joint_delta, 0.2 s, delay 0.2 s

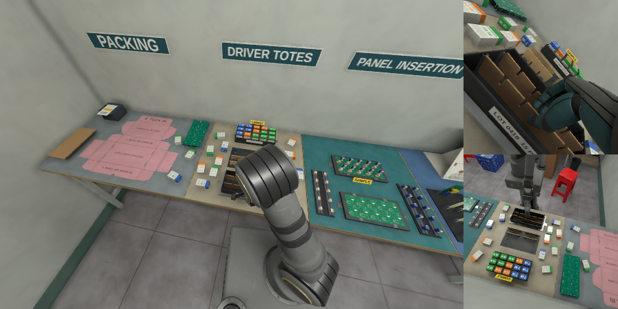R joints -55 32 -25 144 20 -31 16, 387 133 42, 11 3 -99, 99 3 11, 12, tips 12 27 104, 18 52 106, 3 51 105. Torso joints 541. Base. Camera 15 168 752, 62 7 -78, 12 -99 0

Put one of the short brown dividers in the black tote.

R358352331486674664274504t500499500i500501500m501502500
